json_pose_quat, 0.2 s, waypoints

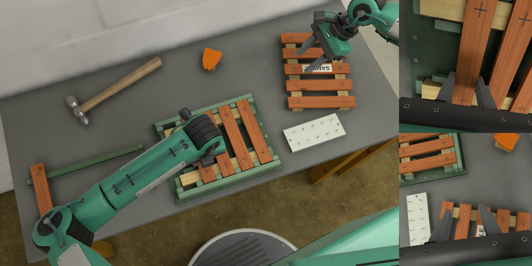R 551 -372 153, 7 49 -87, 99 -14 0, 48. L 454 -9 39, -1 0 -100, -14 -99 0, 35. Base. Camera 198 132 1060, 30 -16 -94, -45 -89 0
{"right": {"position": [0.551, -0.372, 0.153], "rotation": [0.167, -0.730, -0.634, -0.193], "gripper": 0.048}, "left": {"position": [0.454, -0.009, 0.039], "rotation": [0.000, -0.998, 0.069, 0.005], "gripper": 0.035}, "base": [0.000, 0.000, 0.000]}

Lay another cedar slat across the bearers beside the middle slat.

{"right": {"position": [0.550, -0.373, 0.153]}, "left": {"position": [0.453, -0.009, 0.036], "rotation": [0.000, -0.998, 0.070, 0.005], "gripper": 0.045}}
